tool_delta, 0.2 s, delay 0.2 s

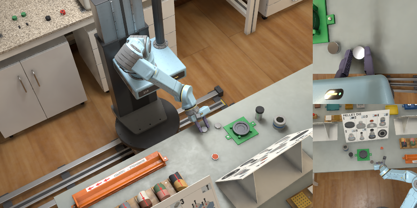R 81 1628 1128, 39 72 -57, -83 1 -56, 30. Camera 1649, -6 78 62, 100 8 0

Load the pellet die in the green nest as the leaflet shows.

R535476492503500497492
